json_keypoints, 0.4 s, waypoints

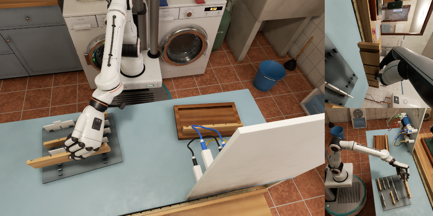R 718 -236 980, 17 -76 -62, 98 16 7, 0, tips 22 55 176, 23 83 178, 9 64 89, -15 60 81, -29 55 79. Camera 1043 23 1733, -54 11 -84, 13 99 5
{"arm": {"points": [697.2, -144.5, 1055.1, 708.0, -237.7, 979.7, 727.6, -234.5, 981.2], "thumb": [21.8, 54.6, 176.2], "index": [22.6, 83.4, 178.0], "middle": [9.5, 63.7, 89.3], "ring": [-14.6, 60.1, 81.1], "little": [-29.3, 54.9, 78.7]}}

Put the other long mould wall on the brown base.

{"arm": {"points": [697.3, -139.6, 1128.8, 691.3, -208.0, 1029.8, 711.4, -211.7, 1033.4], "thumb": [24.6, 80.7, 166.2], "index": [27.5, 57.1, 168.0], "middle": [9.4, 63.3, 89.2], "ring": [-14.9, 60.3, 80.1], "little": [-28.0, 55.0, 79.4]}}
